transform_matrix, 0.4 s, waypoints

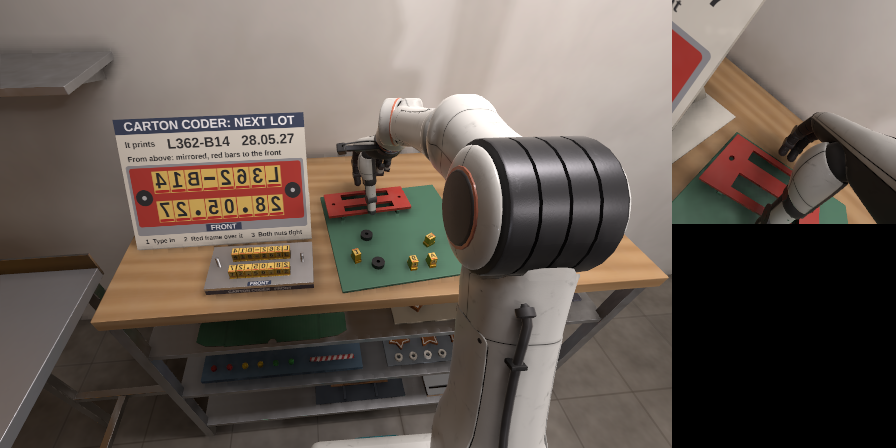R 733 27 53, 1 1 -100, 99 12 1, 99, tips 22 -13 176, 30 107 178, 6 108 178, -14 57 94, -31 56 87. Base. Camera 24 151 593, 73 -5 -68, -7 -100 0
matrix: -0.117 0.993 0.014 0.733 0.993 0.117 0.006 0.027 0.004 0.015 -1.000 0.053; gripper: 0.099; thumb: 0.022 -0.013 0.176; index: 0.030 0.107 0.178; middle: 0.006 0.108 0.178; ring: -0.014 0.057 0.094; little: -0.031 0.056 0.087
base: 0.000 0.000 0.000

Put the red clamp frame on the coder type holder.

matrix: -0.117 0.993 0.012 0.733 0.993 0.117 0.006 0.027 0.004 0.013 -1.000 0.036; little: -0.031 0.055 0.087
